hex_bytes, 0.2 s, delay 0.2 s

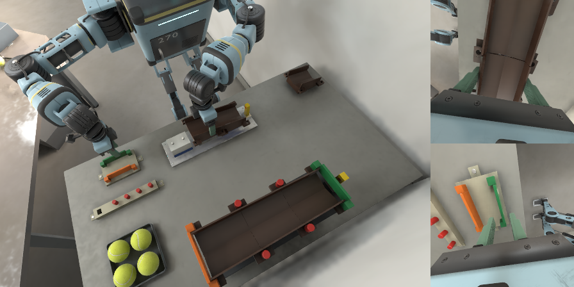R -434 721 360, 1 100 1, -44 0 90, 32. L -81 691 448, 0 100 1, 45 1 -89, 88. Base. Camera 794, -6 89 46, 100 7 0

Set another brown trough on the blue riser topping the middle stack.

8037FA800800800800B4F8018008128008008004B4800800800
